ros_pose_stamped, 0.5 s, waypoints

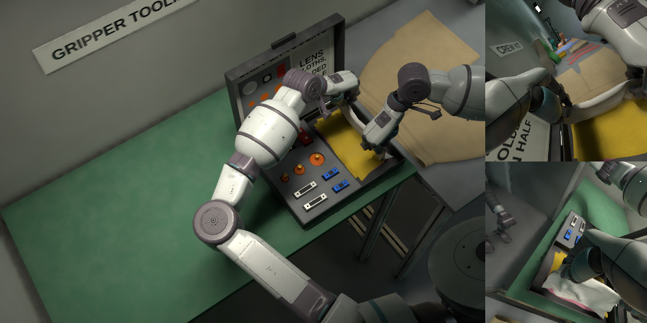R 661 -51 97, 6 -16 -98, -26 95 -17, 0, tips 20 49 154, 30 64 155, 6 62 155. L 830 -6 126, 7 -24 -97, -33 91 -25, 0, tips 21 -51 151, 31 -67 154, 6 -65 152. Base. Camera -41 510 1490, 48 -10 -87, -27 -96 -4
right_pose: {position: {x: 0.6608, y: -0.0511, z: 0.0966}, orientation: {x: -0.135, y: 0.987, z: -0.085, w: 0.018}}
right_gripper: {position: 0.0000}
right_thumb: {thumb_x: 0.0205, thumb_y: 0.0489, thumb_z: 0.1541}
right_index: {index_x: 0.0297, index_y: 0.0638, index_z: 0.1552}
right_middle: {middle_x: 0.0058, middle_y: 0.0615, middle_z: 0.1550}
left_pose: {position: {x: 0.8296, y: -0.0063, z: 0.1258}, orientation: {x: -0.169, y: 0.977, z: -0.126, w: 0.016}}
left_gripper: {position: 0.0000}
left_thumb: {thumb_x: 0.0213, thumb_y: -0.0514, thumb_z: 0.1510}
left_index: {index_x: 0.0309, index_y: -0.0667, index_z: 0.1537}
left_middle: {middle_x: 0.0064, middle_y: -0.0649, middle_z: 0.1519}
base: {forward: 0.0000, left: 0.0000, turn_left: 0.000}

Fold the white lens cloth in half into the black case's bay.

right_pose: {position: {x: 0.6580, y: -0.0426, z: 0.0923}, orientation: {x: -0.135, y: 0.987, z: -0.085, w: 0.017}}
right_thumb: {thumb_x: 0.0244, thumb_y: 0.0759, thumb_z: 0.1437}
right_index: {index_x: 0.0291, index_y: 0.0464, index_z: 0.1474}
right_middle: {middle_x: 0.0067, middle_y: 0.0529, middle_z: 0.1503}
left_pose: {position: {x: 0.8262, y: 0.0040, z: 0.1189}, orientation: {x: -0.169, y: 0.978, z: -0.122, w: 0.015}}
left_thumb: {thumb_x: 0.0235, thumb_y: -0.0674, thumb_z: 0.1449}
left_index: {index_x: 0.0290, index_y: -0.0548, index_z: 0.1483}
left_middle: {middle_x: 0.0061, middle_y: -0.0629, middle_z: 0.1508}
base: {forward: -0.0001, left: 0.0001, turn_left: 0.000}
